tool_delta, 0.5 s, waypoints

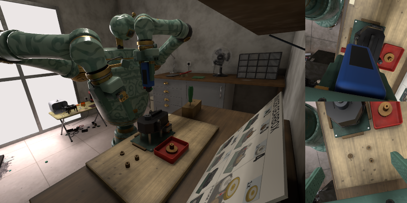R -122 170 434, 21 94 26, 77 1 -64, 110. L -28 93 633, 0 100 0, 76 0 -64, 42. Base. Camera 390, -2 31 95, 100 6 0

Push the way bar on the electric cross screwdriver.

R500500500 L501500512500500500490 B500500500
